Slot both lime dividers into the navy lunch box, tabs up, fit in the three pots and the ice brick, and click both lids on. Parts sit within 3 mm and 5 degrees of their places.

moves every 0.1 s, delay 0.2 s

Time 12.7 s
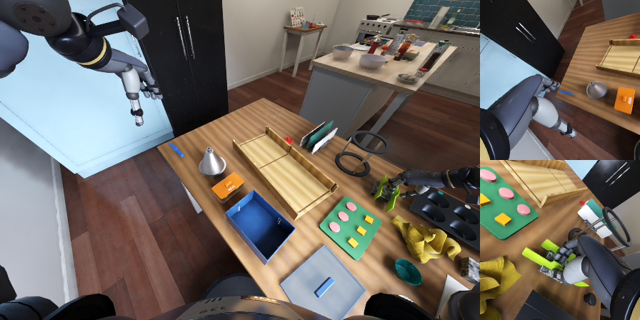C549 R656649332500600500424500565018t515530624i523563625m506563625r490540566l478539560e625575267 L440556338500600500500500400096t515512623i521394624m504394625r487393622l472396602e373540281 E500549

Rt500506500i500496500m500496500
hold
Ri500496500m500496500
Rt500505500i500496500m500496500
Rt500505500i500496500m500496500
Ri500495500m500496500
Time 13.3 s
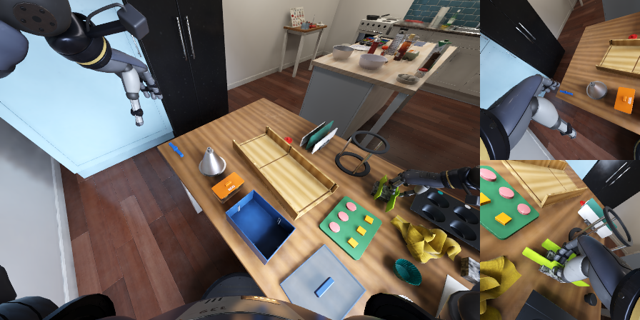C549 R656649332500600500424500565009t515536624i523560625m506559625r490540566l478539560e625575267 L440556338500600500500500400096t515512623i521394624m504394625r487393622l472396602e373540281 E500549

Rt500505500i500495500m500496500
Rt500501500i500495500m500496500
Rt500504499i500499500m500499500
Rt501510496i499497498m500498498r500500499l501500498
Rt502516494i498496497m500496497r500500497l501500497
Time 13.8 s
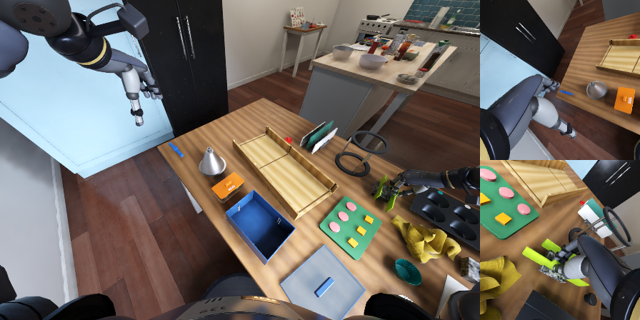C549 R656649332500600500424500565000t515539625i524554626m506555626r490540566l478539560e626575267 L440556338500600500500500400096t515512623i521394624m504394625r487393622l472396602e373540282 E500549

Rt502516494i498494497m500494497
Rt501514495i498493497r500500497l501500497
Ri499492497m499493497r500500497
Rl501500497
Rr500500497
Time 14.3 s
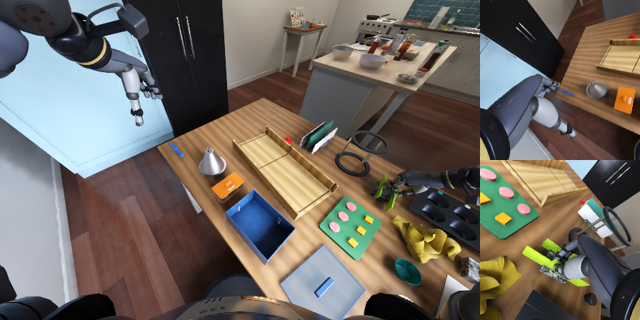C549 R656649332500600500424500565000t515542624i523555625m507555625r490540563l479539557e625575267 L440556338500600500500500400096t515512623i521394624m504394625r487393622l472396602e373540281 E500549

hold
R500495500r500501497l500501498 L497504502
R500486500 L492511507
R500474500 L486521513
R499463500r499501498l500501499 L479529518
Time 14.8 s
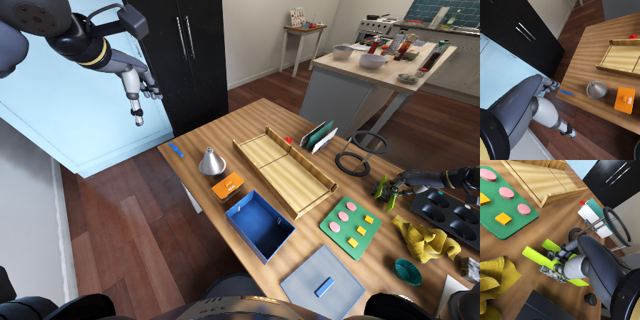C549 R656648332500600500424500565000t515541624i524555625m506555625r491540559l480539554e626575266 L439556339500600500500500400096t515512623i521394624m504394625r487393622l472396602e372541281 E500549

R499454499 L475536522
R498448500500501500500 L474538523
R498445500500502500500r500502499l500501499 L475537523
R497445500 L477534521
R495445500500502500500 L481528517
